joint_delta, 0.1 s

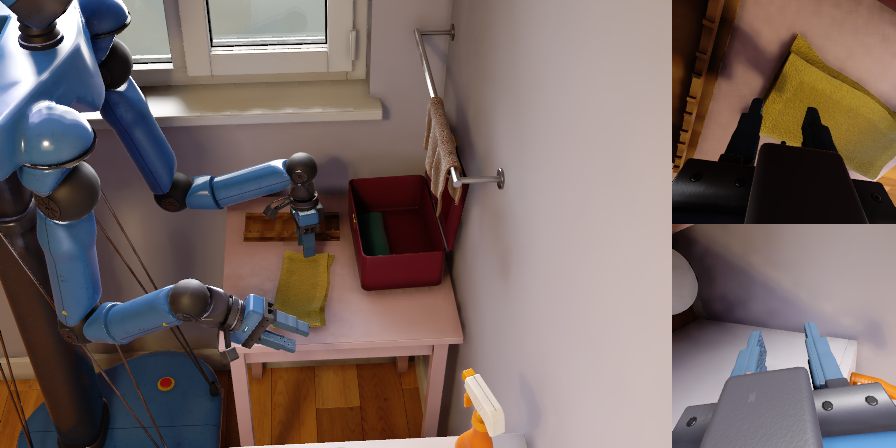R joints 25 -14 143 23 -74 -110, 470 -306 234, 86 1 -52, 52 0 86, 42. L joints -6 11 101 6 -109 22, 495 151 51, 2 -11 -99, 25 -96 11, 43. Torso joints 607. Base. Camera 495 -1392 1468, 4 75 -66, 100 -5 0

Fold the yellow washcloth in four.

R508519502506483500500 L506496497509501417503 B500500500
